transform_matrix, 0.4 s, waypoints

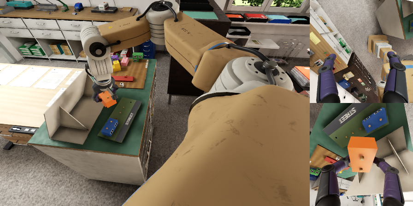R 497 -296 214, 36 -10 -93, 26 96 0, 42, tips 0 -29 146, 0 29 146. L 383 425 630, 0 0 -100, 0 -100 0, 126, tips 0 75 146, 0 -74 147. Base. Head -56 49. Camera 61 -65 665, 37 -55 -75, -83 -56 0
right matrix: -0.894 0.264 0.363 0.497 0.245 0.964 -0.100 -0.296 -0.376 -0.001 -0.927 0.214; gripper: 0.042; thumb: 0.000 -0.029 0.146; index: 0.000 0.029 0.146
left matrix: 1.000 0.000 0.001 0.383 0.000 -1.000 0.000 0.425 0.001 0.000 -1.000 0.630; gripper: 0.126; thumb: 0.000 0.075 0.146; index: 0.000 -0.074 0.147
base: 0.000 0.000 0.000
head: -0.974 0.848

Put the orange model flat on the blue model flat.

right matrix: -0.782 0.538 0.315 0.494 0.499 0.843 -0.201 -0.292 -0.374 -0.001 -0.928 0.216; gripper: 0.027; thumb: 0.000 -0.013 0.141; index: 0.000 0.005 0.139
left matrix: 1.000 0.000 0.002 0.382 0.000 -1.000 0.000 0.425 0.002 0.000 -1.000 0.630
